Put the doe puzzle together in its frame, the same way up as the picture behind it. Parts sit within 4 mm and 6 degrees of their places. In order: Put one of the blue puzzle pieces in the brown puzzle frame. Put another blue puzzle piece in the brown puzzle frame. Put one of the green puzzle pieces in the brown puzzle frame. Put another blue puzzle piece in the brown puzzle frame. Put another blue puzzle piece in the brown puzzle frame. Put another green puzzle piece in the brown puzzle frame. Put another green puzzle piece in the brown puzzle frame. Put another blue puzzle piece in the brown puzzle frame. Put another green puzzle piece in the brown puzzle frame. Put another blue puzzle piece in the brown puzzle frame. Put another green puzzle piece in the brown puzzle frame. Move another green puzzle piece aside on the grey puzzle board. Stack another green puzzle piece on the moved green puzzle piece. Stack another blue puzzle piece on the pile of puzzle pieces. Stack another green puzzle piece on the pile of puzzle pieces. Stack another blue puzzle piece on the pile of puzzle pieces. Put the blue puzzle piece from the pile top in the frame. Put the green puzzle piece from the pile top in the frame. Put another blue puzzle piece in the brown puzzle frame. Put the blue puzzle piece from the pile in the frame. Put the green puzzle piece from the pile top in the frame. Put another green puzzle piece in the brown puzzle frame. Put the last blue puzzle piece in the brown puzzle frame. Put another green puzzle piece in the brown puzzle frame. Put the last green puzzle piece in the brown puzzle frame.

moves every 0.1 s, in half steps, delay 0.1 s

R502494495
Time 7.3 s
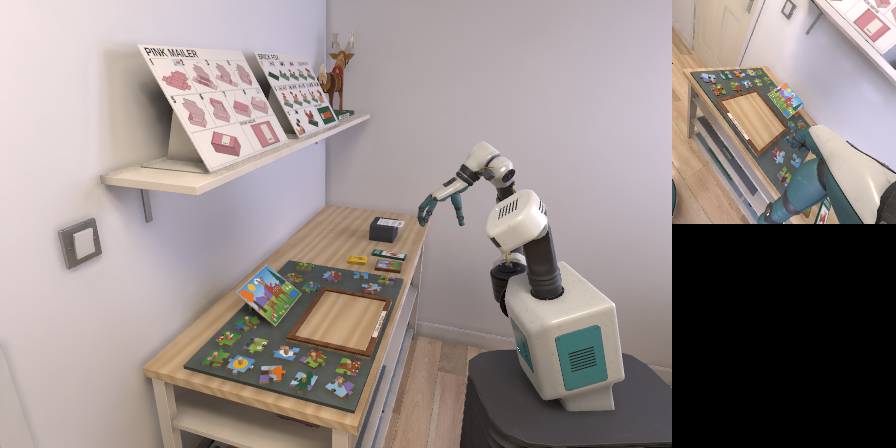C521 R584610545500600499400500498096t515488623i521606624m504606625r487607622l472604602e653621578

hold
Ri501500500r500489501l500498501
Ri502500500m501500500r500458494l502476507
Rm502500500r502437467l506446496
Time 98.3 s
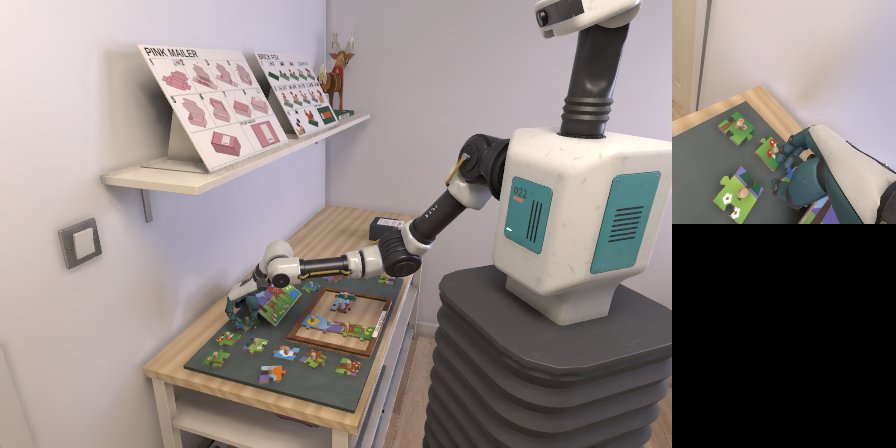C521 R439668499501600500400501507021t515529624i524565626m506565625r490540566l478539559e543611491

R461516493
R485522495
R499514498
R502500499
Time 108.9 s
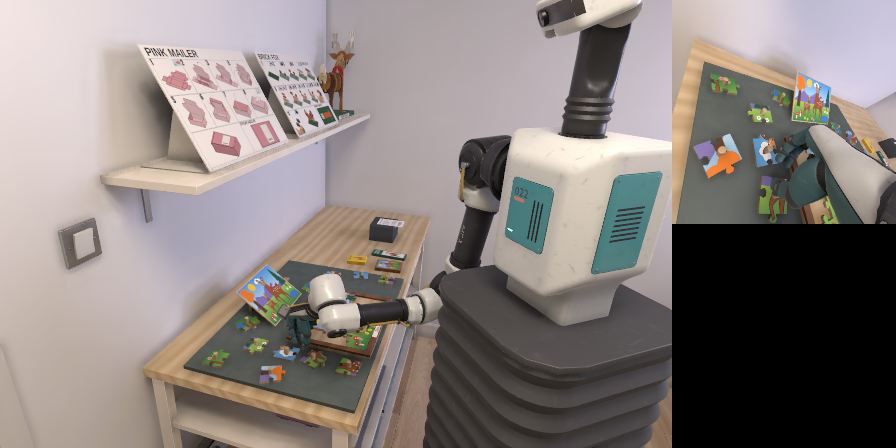C521 R480668475500600501442500582021t515529624i524565625m507565625r490540566l478539559e574627468

R429502437498468501500
R451510450501480502500
R476520470501490502500
R493522488
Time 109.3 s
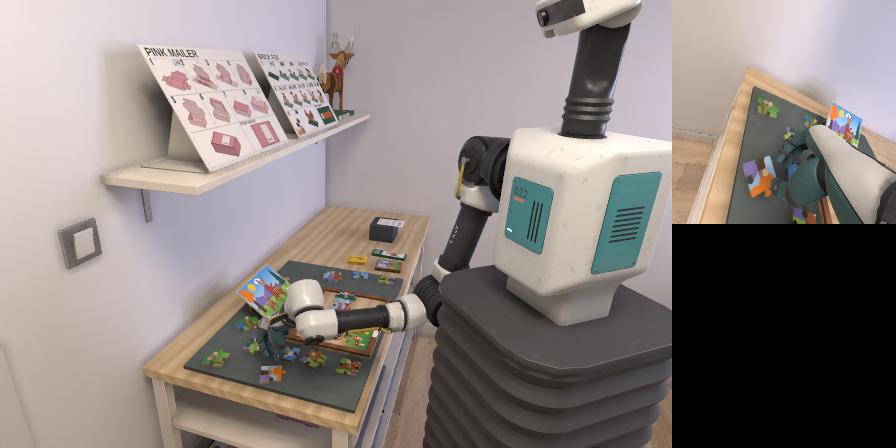C521 R466669464500600500425500567021t515529624i524565625m507565625r490540566l478539559e564626459

R500512496498500501500
hold
R502496499
hold
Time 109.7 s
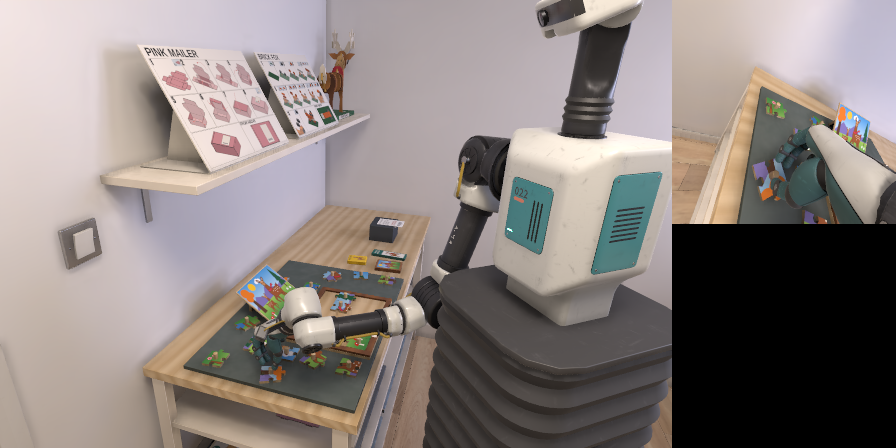C521 R465672462500600500424500566021t515529624i524565625m507565625r490540566l478539559e563626458

hold
hold
hold
R504496500
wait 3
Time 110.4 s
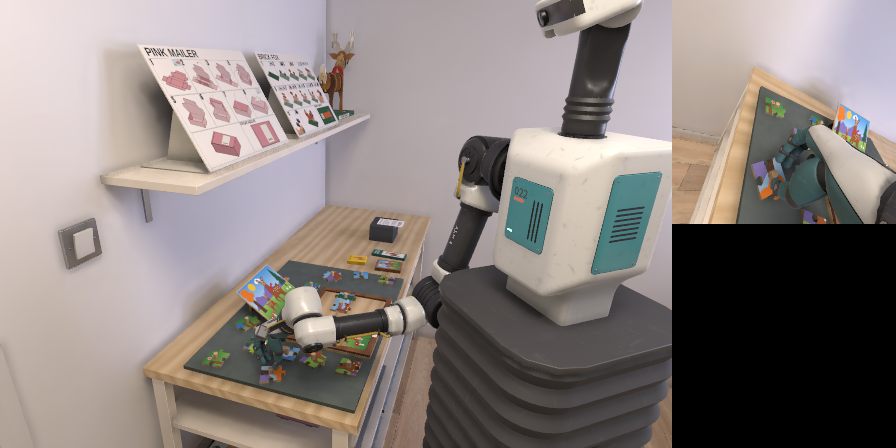C521 R465672462500600500425500566021t515529624i524565625m507565625r490540566l478539559e564626459

R502508499t500505500i500496500m500495500
R504518500
R504522500i500496500m500494500
R503516501t499504500i500495500m500494500
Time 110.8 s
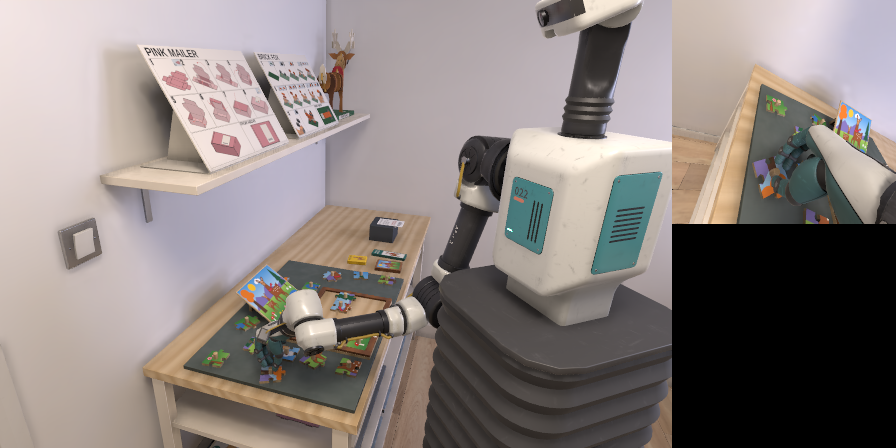C521 R465674463500600500425500566013t516533624i524561625m507560626r490540566l478539559e564626459

R502508499t499504500m500494500
R502502499t500504500i500495500m500494500
R501500497i500495500m500494500
Rt501504499i499498500m500498499
